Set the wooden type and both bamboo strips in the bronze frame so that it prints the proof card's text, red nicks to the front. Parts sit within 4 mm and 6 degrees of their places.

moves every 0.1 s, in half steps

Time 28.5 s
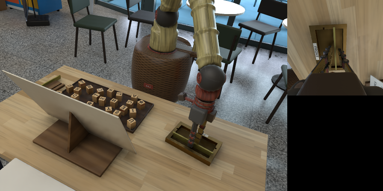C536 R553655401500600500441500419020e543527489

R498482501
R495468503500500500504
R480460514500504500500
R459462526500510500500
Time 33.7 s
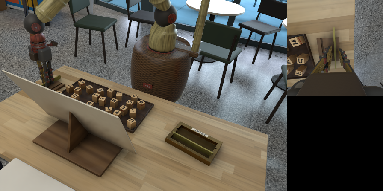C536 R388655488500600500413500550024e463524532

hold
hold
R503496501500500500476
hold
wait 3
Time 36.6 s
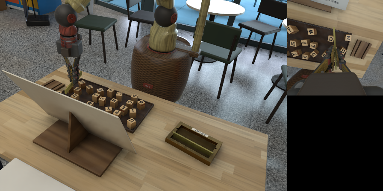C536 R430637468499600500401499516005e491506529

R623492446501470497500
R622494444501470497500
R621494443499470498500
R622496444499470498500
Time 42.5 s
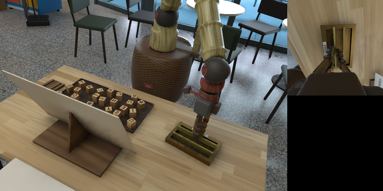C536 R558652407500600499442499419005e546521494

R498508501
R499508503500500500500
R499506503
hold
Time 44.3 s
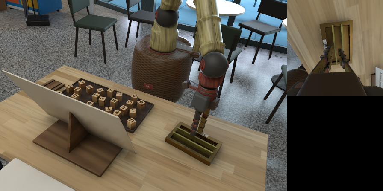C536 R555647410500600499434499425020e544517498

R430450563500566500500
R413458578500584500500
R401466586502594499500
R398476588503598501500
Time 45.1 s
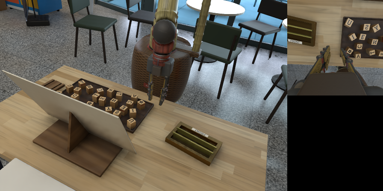C536 R516636443501600499410501543037e527499524

R433516558501564502500
R449520545502550503500
R461524535501536502500
R476522522501522502500
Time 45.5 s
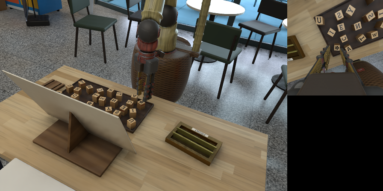C536 R505640452500600500431501572037e522499527

R488516511501510502500
R496508505
hold
hold
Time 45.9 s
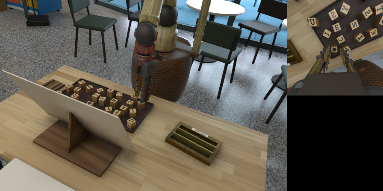C536 R503644454500600500436500577037e522500526

hold
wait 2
R501500502
R501504502
R504506502
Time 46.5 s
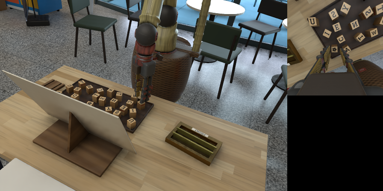C536 R503645454500600500436500577037e522500526

R504508502
R504512502
R501516502
R499518503
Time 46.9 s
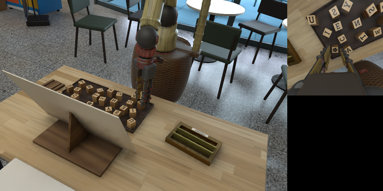C536 R504648454500600500436500577037e522502524

R499516503499500498463
R498510501
R498504501
R499500503
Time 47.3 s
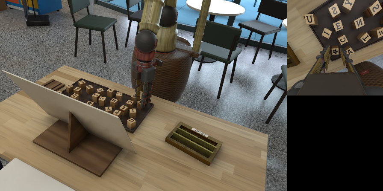C536 R504651454500600500436500577036e521503522

hold
hold
R499498503
hold
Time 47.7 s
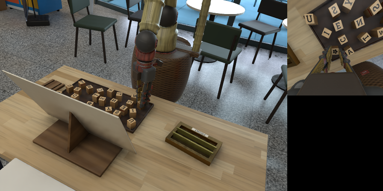C536 R504651454500600500436500577025e521503522

hold
R499486503
R499470503
R499450503
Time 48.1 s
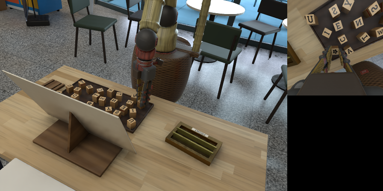C536 R504648454500600500436500577025e521502524

R501438502
R506444491500488500500
R516458477501472502500
R529468458501452502500
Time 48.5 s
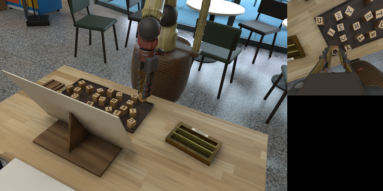C536 R506637451500600500429500570025e524498528

R542472442502434499500
R553478429501418497500
R557484421499410498500
R560490417499406498500
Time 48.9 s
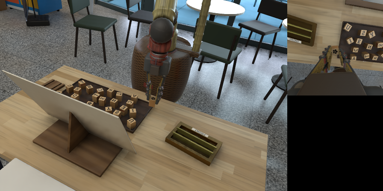C536 R517633436500600501402499520025e527501520

R560494417499406498500
R557502421496408498500
R554506426496412498500
R546510436499424498500
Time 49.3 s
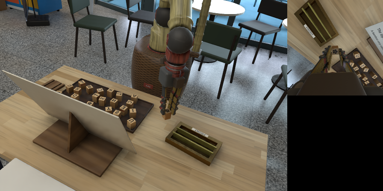C536 R528634420500600501409500460025e532508507

R540512445499436498500
R531518457496450498500
R523518470496462498500
R513514484497476499500
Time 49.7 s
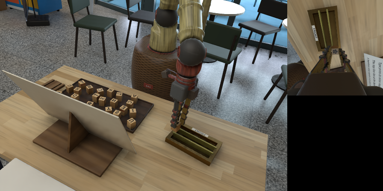C536 R537639408500600501437501422025e535514499

R505510494498488501500
R502504499
hold
hold
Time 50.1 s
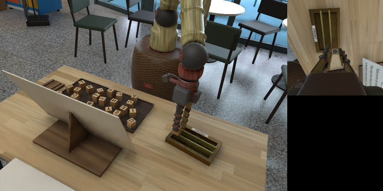C536 R538640406500600500442500419025e536516497

hold
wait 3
R498500504501500497500
R498504504
R498512504502500499500
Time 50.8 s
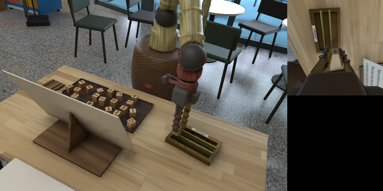C536 R538642407501600501442501419025e535516497

R498516504
R499518503
R498514501
R497512502
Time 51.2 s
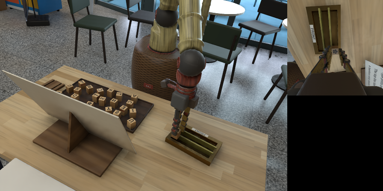C536 R538646407501600501442501419025e535518495

R498512504
R498512504
R498512504
R498512504
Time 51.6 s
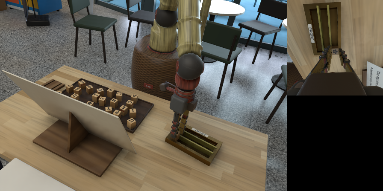C536 R537649407501600501442502419025e535520494

R498510504
hold
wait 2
R499496503500500500510
R499496503500500500509
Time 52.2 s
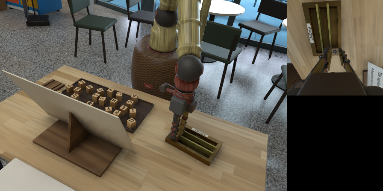C536 R537651407501600501442501419025e535521494

hold
hold
hold
hold
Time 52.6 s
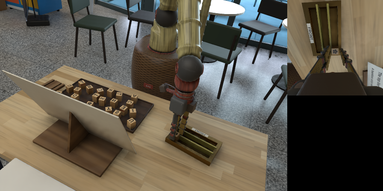C536 R537651407501600501442501419034e535521494

hold
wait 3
R499486503
R496472505500500500503
R491460511500506500500
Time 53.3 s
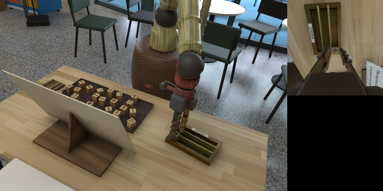C536 R537647407501600501441501419034e535519495

R479456522500516500500
R460458540500532500500
R443462559500546500500
R428468575500560500500
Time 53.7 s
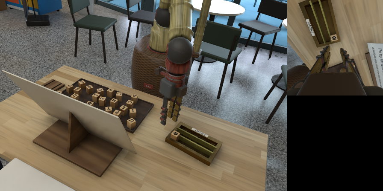C536 R529640415501600501425501434037e531511503

R416472583500570500500
R412482588501574502500
R413490589501574502500
R417498584501570502500
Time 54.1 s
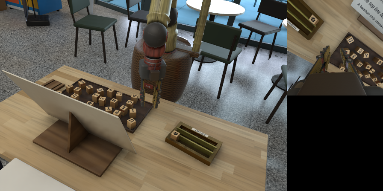C536 R511636433501600499402501482037e524503517

R421506579503564501500
R433512568503556501500
R443516559501548502500
R458518544502538503500
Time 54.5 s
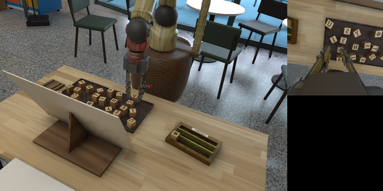C536 R495640449501600499404501528037e519500525

R468520534501526502500
R479518519501516502500
R491514511
R496506505
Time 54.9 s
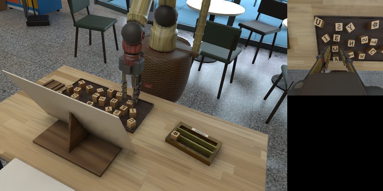C536 R491644452500600500408500538037e517501525

R499500503500500500500
hold
hold
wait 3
R498508504
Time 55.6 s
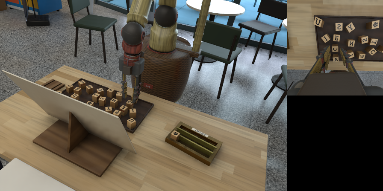C536 R491644452500600500408500538037e516501524

R498518504
R499528503
R499528503500500500463
R499520503
